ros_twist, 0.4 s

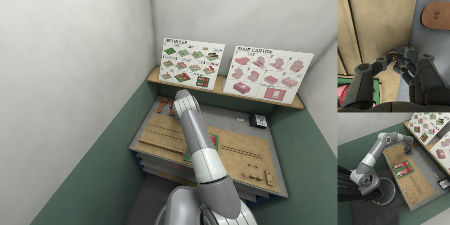R 743 171 840, 0 0 -100, 99 -12 0, 13, tips 0 -17 175, 30 12 177, 0 19 179, -30 9 177. Base. Camera 18 169 1712, 67 10 -73, 15 -99 0

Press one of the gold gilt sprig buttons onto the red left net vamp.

twist: {linear: {x: -0.081, y: -0.072, z: 0.115}, angular: {x: 0.01, y: -0.03, z: 0.33}}
gripper: {position: 0.000}
thumb: {thumb_x: 0.000, thumb_y: 0.000, thumb_z: 0.000}
index: {index_x: 0.000, index_y: 0.000, index_z: 0.000}
middle: {middle_x: 0.000, middle_y: 0.000, middle_z: 0.000}
ring: {ring_x: 0.000, ring_y: 0.000, ring_z: 0.000}
cmd_vel: {linear: {x: 0.000, y: 0.000}, angular: {z: 0.000}}
